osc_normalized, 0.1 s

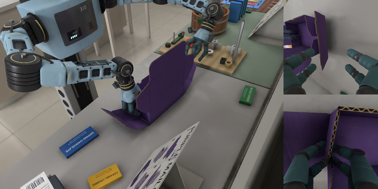R 465 -75 832, 14 6 -99, 3 100 7, 0, tips 19 -16 133, 19 0 124, -19 7 128, -19 -8 128. L 532 286 914, -12 -60 -79, 15 78 -61, 61, tips 18 39 122, 19 -39 122, -19 -39 122, -19 39 122. Base. Camera 903 -520 1486, -49 55 -67, 79 61 -8

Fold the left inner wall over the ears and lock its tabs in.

[0.000, 0.000, 0.000, 0.000, 0.000, 0.000, 0.99, 0.000, 0.000, 0.000, 0.000, 0.000, 0.000, 0.000, 0.000, 0.000, 0.000, 0.000, 0.000, 0.000, 0.000, 0.000, 0.000, 0.000, 0.000, -0.09, 0.000, 0.000, 0.000, 0.000, 0.000, 0.000, 0.000, 0.000, 0.000, 0.000, 0.000, 0.000, 0.000, 0.000, 0.000]
